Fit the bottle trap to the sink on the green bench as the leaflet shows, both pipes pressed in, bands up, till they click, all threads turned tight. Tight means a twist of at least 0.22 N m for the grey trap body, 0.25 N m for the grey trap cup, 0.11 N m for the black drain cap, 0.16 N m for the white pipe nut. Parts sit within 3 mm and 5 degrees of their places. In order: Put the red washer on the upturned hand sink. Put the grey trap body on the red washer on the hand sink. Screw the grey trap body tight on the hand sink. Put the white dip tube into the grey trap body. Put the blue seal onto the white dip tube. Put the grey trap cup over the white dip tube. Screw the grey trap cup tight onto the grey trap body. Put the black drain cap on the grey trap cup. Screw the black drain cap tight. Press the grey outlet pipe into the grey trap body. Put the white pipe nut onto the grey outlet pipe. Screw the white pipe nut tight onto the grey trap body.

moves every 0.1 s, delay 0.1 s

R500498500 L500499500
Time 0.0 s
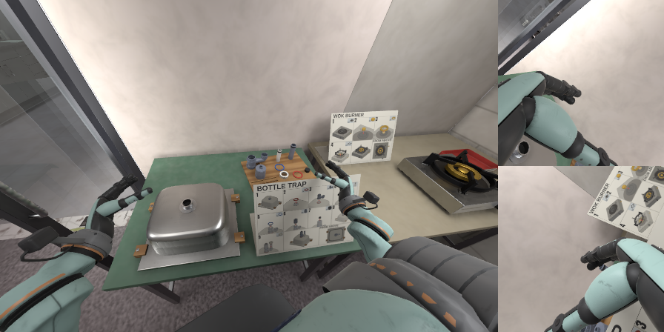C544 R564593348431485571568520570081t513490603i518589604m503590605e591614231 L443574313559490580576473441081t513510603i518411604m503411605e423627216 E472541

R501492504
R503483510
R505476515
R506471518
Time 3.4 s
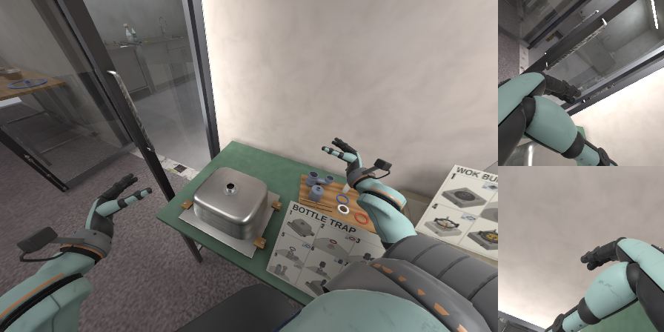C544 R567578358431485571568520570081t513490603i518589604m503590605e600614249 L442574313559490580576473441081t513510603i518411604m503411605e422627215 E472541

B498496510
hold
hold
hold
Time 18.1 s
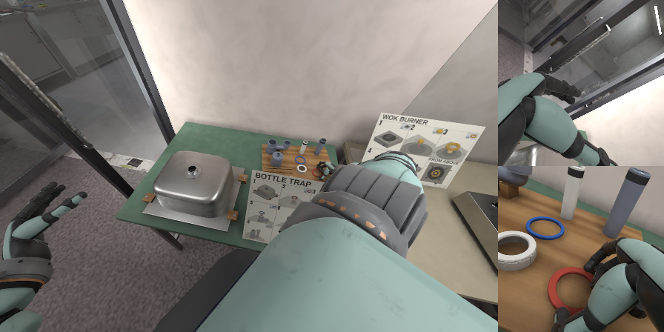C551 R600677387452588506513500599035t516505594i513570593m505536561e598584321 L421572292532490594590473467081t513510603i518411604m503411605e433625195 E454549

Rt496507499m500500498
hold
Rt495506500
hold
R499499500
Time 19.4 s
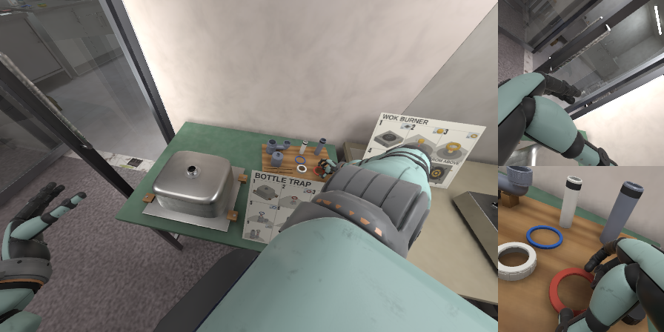C551 R599671386452588507513499599034t513507593i513569591m505537558e602575320 L421572292532490594590473467081t513510603i518411604m503411605e432625194 E454549

R500478499t501510498i501491498
R499485499
Rt501511498i501490498m500500498
hold
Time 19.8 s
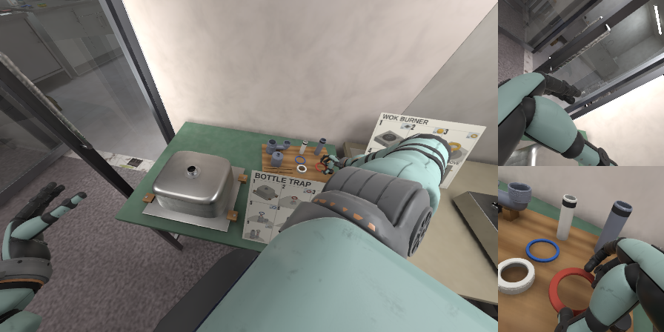C551 R599664386453588507513499599034t514507593i513569592m505537556e604568320 L421572292532490594590473467081t513510603i518411604m503411605e432625194 E454549

Rt500513498i501488497
R499497499 L499499499
R498489500t501514498i502487497m500500499 L497499498
R496481502500499500500 L494499498
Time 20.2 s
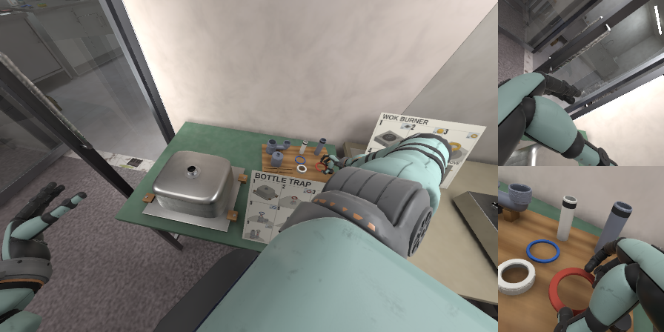C551 R599664386452588507513499599034t514507593i513569592m505537555e604567320 L420572292532490594590473467081t513510603i518411604m503411605e432625193 E454549

R492474507500498500500 L490499498
R487470513500497500500 L486499497
R479469518500497500500 L482499496
R473470523500496501500t500515498m500501499 L480499496
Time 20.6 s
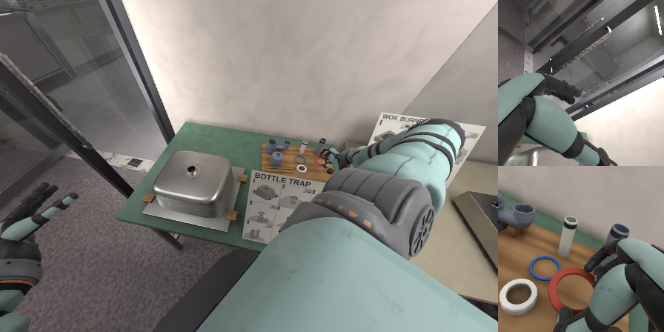C551 R595653391452588505510499599034t514507593i513569592m505537554e602556324 L416572291532490594590473467081t513510603i518411604m503411605e428624191 E454549

R468473525500496501500 L478499496
R464476525500496500500 L476499496
R462479523500496500500 L476499495
R460482521500496500500 L477499495
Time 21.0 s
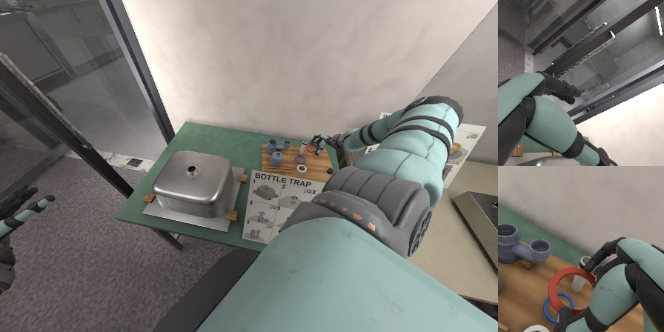C551 R580642402452588502504500600034t514507593i513569592m505538553e596550331 L406572290532490594590473467081t513510603i518411604m503411605e421620187 E454549

R458483519500497500500 L478499495
R456485516500497501500 L479499495
R455487514500497501500 L482499496
R454488512500496500500 L485499497
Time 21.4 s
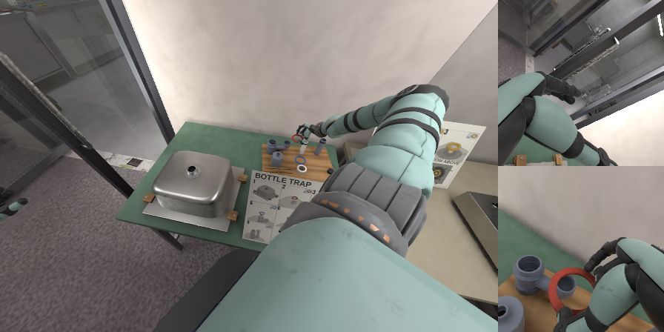C551 R561636410451587500499500600034t514507593i513569592m505538553e591548336 L397572288532490594590473467081t513510603i518411604m503411605e416617183 E454549

R454488509500496500500 L490499497
R453489506501497500500 L494498497
R452490502501497500500
R451490499500497501500 L499499498
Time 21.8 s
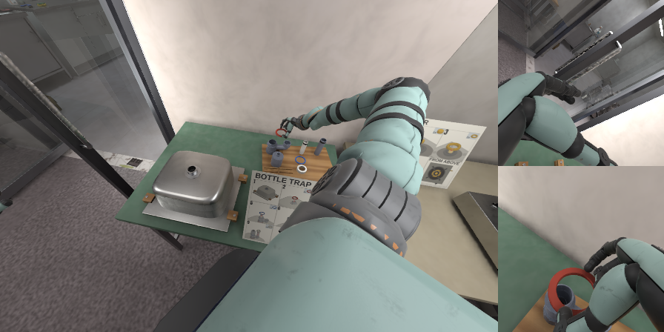C551 R541632414452587497494500600034t514507593i513569592m505538553e584547341 L393572288532490594590473467081t513510603i518411604m503411605e415615182 E454549

R451490497500497501500
R452491494500496500500
R452492491500496500500
R452492488500497500500
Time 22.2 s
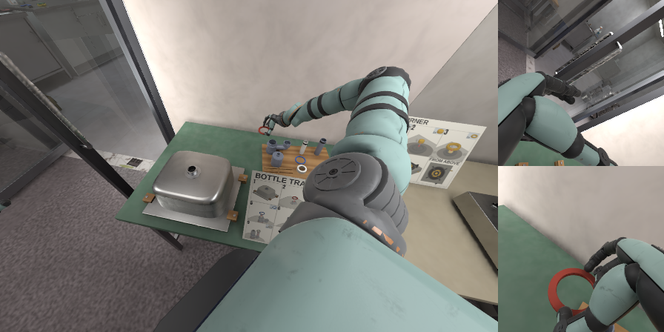C551 R519629413451587495489500599034t514507593i513569592m505538553e575544347 L393572288532490594590473467081t513510603i518411604m503411605e415615182 E454549

R453493485500497500500
R455493483500497500500
R456494479500497500500
R457494477500496500500
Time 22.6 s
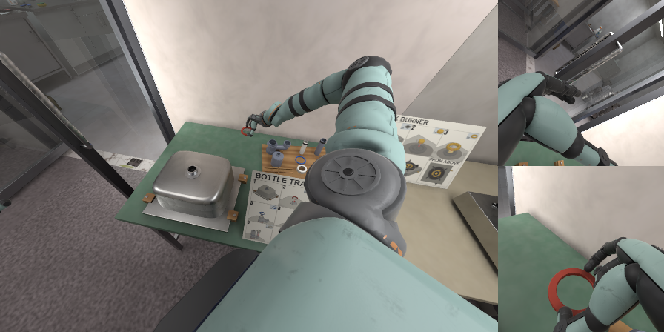C551 R499627406452587492485500599034t514507593i513569592m505538553e566541351 L393572288532490594590473467081t513510603i518411604m503411605e415615182 E454549

R458494474500496501500e480499507
R460495471500496501500 Le497498498
R462495469500496500500
R464494467500497500500t501515497
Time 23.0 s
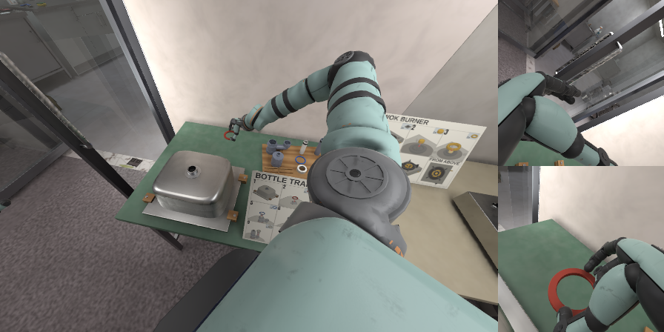C551 R481626395452587490479500598034t514507593i513569592m505538553e558541353 L393572288532490594590473467081t513510603i518411604m503411605e415615181 E454549

R466495465500496501500
R468496463499496501500
R472497462499496500500e482502504
R475497462500496500500i501486496e480501504
